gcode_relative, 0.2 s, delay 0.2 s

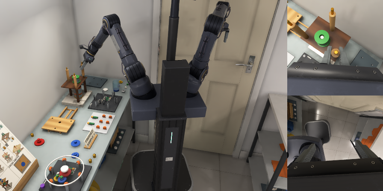R 241 -368 509, 0 0 -100, 0 -100 0, 110. L 413 576 252, -12 58 -81, 98 20 0, 19. Base. Camera -1355 309 1165, 82 -10 -56, -11 -99 2

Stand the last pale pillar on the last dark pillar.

T2 G91 G1 X-0.1 Y0.1 Z-6.7 A0.0 B0.0 C0.0 S0.0
